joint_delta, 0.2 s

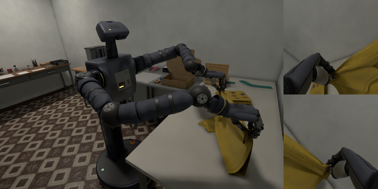R joints 81 19 -65 60 57 -43 16, 795 -67 208, 38 18 -91, 82 38 42, 0, tips 17 39 124, 24 52 126, 4 51 126, -12 47 121, -28 49 109. L joints 109 47 -110 108 38 -80 95, 642 261 208, 38 18 -91, -83 -38 -42, 1, tips 14 -35 125, 21 -50 126, 4 -52 126, -12 -48 122, -27 -49 110. Torso joints 595. Base. Camera 768 -598 561, -58 69 -42, 78 62 -8

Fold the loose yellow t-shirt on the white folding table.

R497484499471502514487500t502530485i496480491m501491495r500500500l500500500 L497497486486493518506499t505466484i498520491m501510495r500500500l500500500
